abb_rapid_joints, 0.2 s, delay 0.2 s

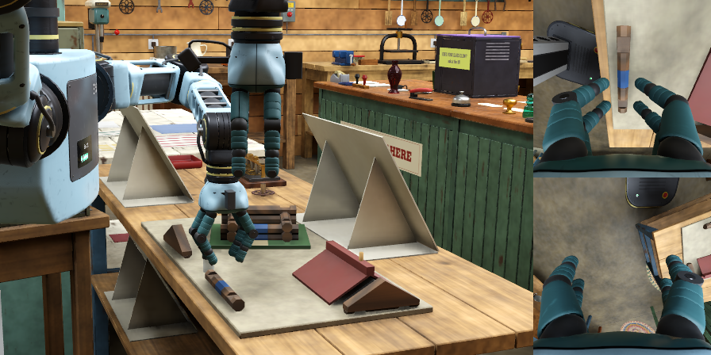R joints -8 132 30 115 -45 86 128, 376 -258 348, 0 0 -100, 0 100 0, 112, tips 19 -66 131, 19 66 131, -19 66 131, -19 -66 131. L joints 92 63 -108 139 -101 79 96, 316 186 92, 0 0 -100, 94 34 0, 32, tips 19 24 131, 19 -25 131, -19 -24 131, -19 25 131. Torso joints 672. Base. Camera 384 -1210 516, 1 98 -20, 100 0 1
T_ROB_R: MoveAbsJ [-8.1,132.3,29.5,115.1,-45.0,86.2,128.0], vmax, fine, tool0;
T_ROB_R: g_MoveTo 111.7;
T_ROB_R: Set_thumb [18.6,-65.9,131.2];
T_ROB_R: Set_index [18.6,65.7,131.2];
T_ROB_R: Set_middle [-18.6,65.7,131.2];
T_ROB_R: Set_ring [-18.6,-65.7,131.2];
T_ROB_L: MoveAbsJ [92.3,63.4,-108.0,138.8,-101.4,78.7,96.4], vmax, fine, tool0;
T_ROB_L: g_MoveTo 32.5;
T_ROB_L: Set_thumb [18.8,24.1,131.3];
T_ROB_L: Set_index [18.6,-24.6,130.8];
T_ROB_L: Set_middle [-18.6,-24.3,131.0];
T_ROB_L: Set_ring [-18.6,24.7,130.7];
Set_torso [671.9];
Set_base [0.0,0.0,0.0];

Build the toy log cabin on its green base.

T_ROB_L: MoveAbsJ [90.2,63.1,-109.6,137.6,-104.5,76.9,96.1], vmax, fine, tool0;
T_ROB_L: g_MoveTo 32.8;
T_ROB_L: Set_thumb [18.8,23.8,131.2];
T_ROB_L: Set_index [18.6,-24.9,130.8];
T_ROB_L: Set_middle [-18.6,-24.4,130.9];
T_ROB_L: Set_ring [-18.6,24.8,130.6];
Set_base [0.0,-0.2,0.0];
